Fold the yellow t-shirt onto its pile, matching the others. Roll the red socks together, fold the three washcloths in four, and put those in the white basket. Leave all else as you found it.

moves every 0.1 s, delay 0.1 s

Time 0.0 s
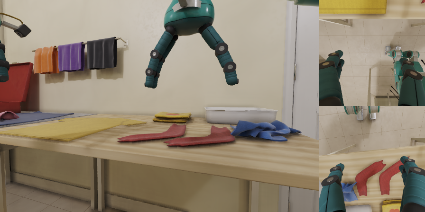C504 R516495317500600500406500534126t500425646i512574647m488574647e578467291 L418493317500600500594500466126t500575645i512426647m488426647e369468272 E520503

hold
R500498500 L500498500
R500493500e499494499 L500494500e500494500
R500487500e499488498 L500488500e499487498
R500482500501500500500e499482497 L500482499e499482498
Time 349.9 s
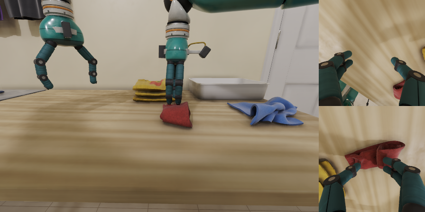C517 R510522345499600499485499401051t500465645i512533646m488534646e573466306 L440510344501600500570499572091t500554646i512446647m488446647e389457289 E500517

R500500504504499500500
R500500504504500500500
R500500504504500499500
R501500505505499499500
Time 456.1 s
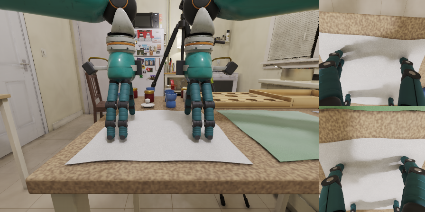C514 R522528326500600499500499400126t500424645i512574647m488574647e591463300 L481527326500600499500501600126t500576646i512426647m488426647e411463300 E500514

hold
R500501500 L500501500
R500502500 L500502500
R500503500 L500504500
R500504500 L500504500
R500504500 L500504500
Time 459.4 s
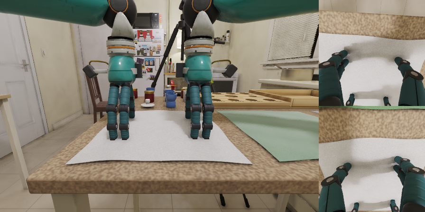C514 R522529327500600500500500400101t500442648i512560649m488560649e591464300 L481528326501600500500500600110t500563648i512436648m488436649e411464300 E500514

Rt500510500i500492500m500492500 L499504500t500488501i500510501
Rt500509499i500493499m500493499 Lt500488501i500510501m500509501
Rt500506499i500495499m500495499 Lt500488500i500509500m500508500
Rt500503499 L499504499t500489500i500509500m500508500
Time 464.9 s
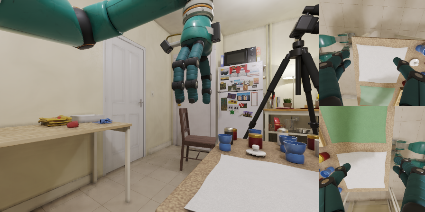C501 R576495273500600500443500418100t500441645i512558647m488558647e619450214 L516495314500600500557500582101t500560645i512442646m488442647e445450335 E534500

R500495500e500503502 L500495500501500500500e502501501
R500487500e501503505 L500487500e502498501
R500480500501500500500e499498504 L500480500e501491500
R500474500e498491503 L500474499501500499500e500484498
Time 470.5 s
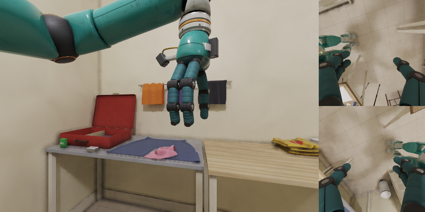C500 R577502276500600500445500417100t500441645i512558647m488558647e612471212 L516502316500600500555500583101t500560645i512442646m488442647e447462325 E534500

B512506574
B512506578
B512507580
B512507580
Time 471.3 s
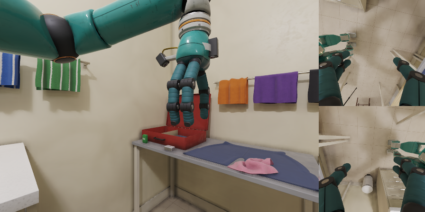C500 R576504278500600500446500416100t500441645i512558647m488558647e612472215 L514504317500600500553500585101t500560645i512442646m488442647e445464324 E534500

B510506566
B510505561
B509504554
B507504547
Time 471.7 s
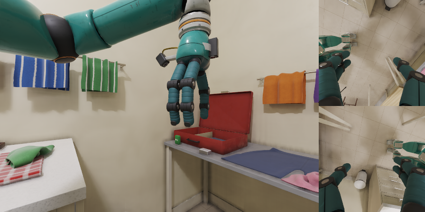C500 R574505276500600500445500416100t500441645i512558647m488558647e610474212 L514505315500600500555500584101t500560645i512442646m488442647e444465323 E534500

B506503539
B505502530
B503502520
B501501511
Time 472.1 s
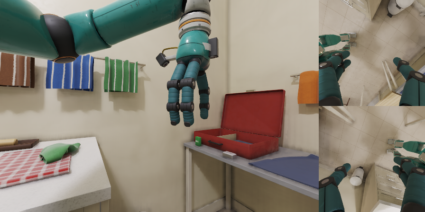C500 R579503279500600500444500417100t500441645i512558647m488558647e613471217 L519503319500600500556500583101t500560645i512442646m488442647e447462328 E534500

B501500505
B501499508
B502498517
B504497527
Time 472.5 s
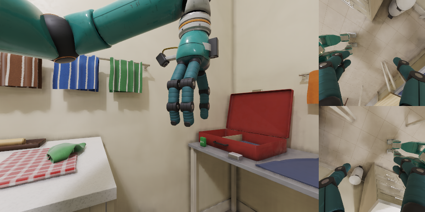C500 R574507274500600500444500417100t500441645i512558647m488558647e609475212 L514507314500600500556500583101t500560645i512442646m488442647e443467324 E534500

B506497536
B507496544
B508495552
B509495558
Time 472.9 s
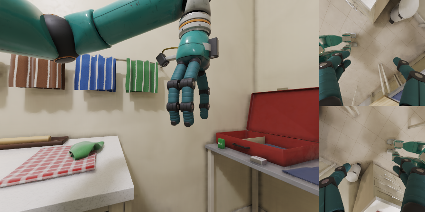C500 R577504275500600500445500416100t500441645i512558647m488558647e612473212 L516504315500600500555500584101t500560645i512442646m488442647e446464323 E534500

B510495564
B510494570
B511493574
B512493577
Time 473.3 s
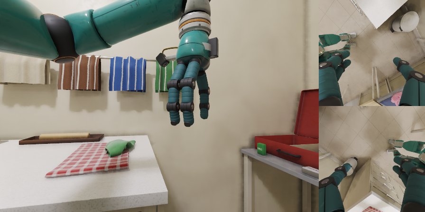C500 R576508275500600500445500416100t500441645i512558647m488558647e611477212 L515508315500600500554500584101t500560645i512442646m488442647e445468323 E534500

B512493580
B512493580
B512493579
B512494578
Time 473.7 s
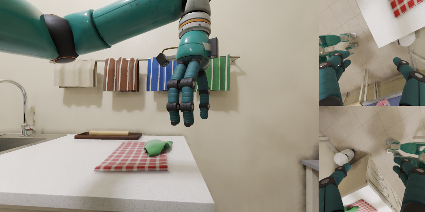C500 R575499275500600500445500416100t500441645i512558647m488558647e610468211 L514499315500600500555500584101t500560645i512442646m488442647e444459324 E534500

B511494576
B511494572
B510494568
B509494562
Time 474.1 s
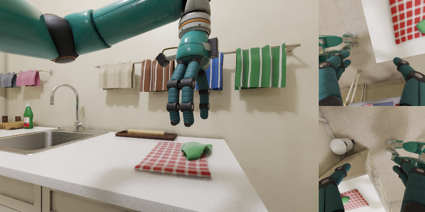C501 R576504275500600500445500416100t500441645i512558647m488558647e611473212 L515504314500600500554500584101t500560645i512442646m488442647e445464323 E534500

B508495555
B507496547
B506496539
B505497531
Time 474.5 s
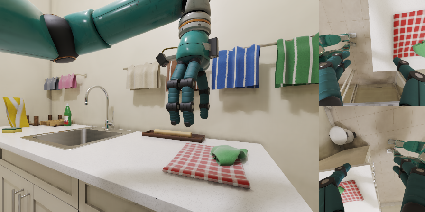C500 R577505275500600500444500417100t500441645i512558647m488558647e612473213 L517505316500600500555500583101t500560645i512442646m488442647e446464324 E534500

B503498522
B501499512
hold
hold
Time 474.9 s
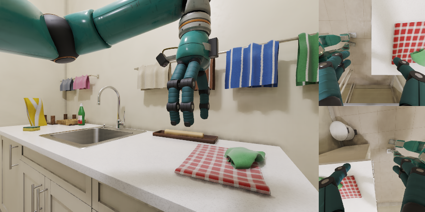C500 R578505274500600500443500418100t500441645i512558647m488558647e612473213 L518505315500600500557500582101t500560645i512442646m488442647e446464324 E534500

hold
hold
hold
hold
E499500
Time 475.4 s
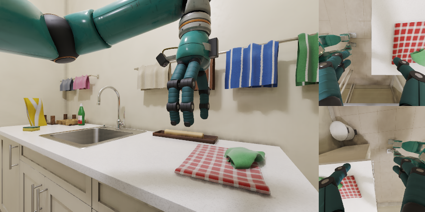C500 R578505274500600500443500418100t500441645i512558647m488558647e612473213 L518505315500600500557500582101t500560645i512442646m488442647e446464324 E534500

E485508
E458524
E426544
E401558
E394562
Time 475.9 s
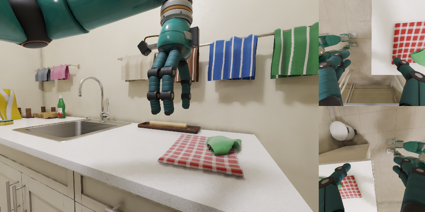C503 R573507285500600500451500413100t500441645i512558647m488558647e613476227 L510507320500600500548500588101t500560645i512442646m488442647e437467322 E526505

E407554
E437537
hold
hold
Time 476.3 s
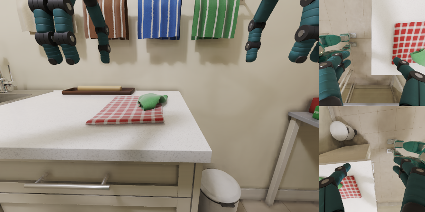C517 R543498304500600500492500400100t500441645i512558647m488558647e602467269 L470498310500600500508500600101t500560645i512442646m488442647e403458282 E503519

hold
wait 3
E501500
E514499
E541497
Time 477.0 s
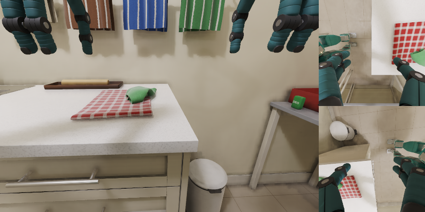C521 R532494308500600500500500400100t500441645i512558647m488558647e594462277 L459494308500600500500500600101t500560645i512442646m488442647e395453274 E500520

E575495
E605493
E622492
E622492
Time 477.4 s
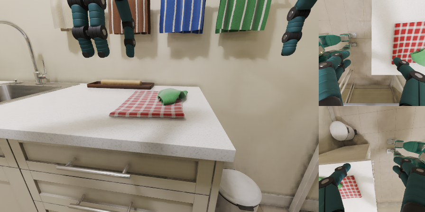C521 R553498299500600500480500402100t500441645i512558647m488558647e608467256 L482498313500600500520500598101t500560645i512442646m488442647e412458293 E515519

E606493
E574496
hold
hold
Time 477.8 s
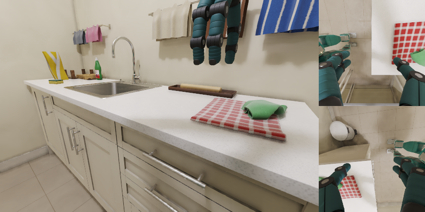C517 R580498265500600500435500424100t500441645i512558647m488558647e608466202 L525498312500600500565500576101t500560645i512442646m488442647e454458329 E542517

hold
hold
hold
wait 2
E492500
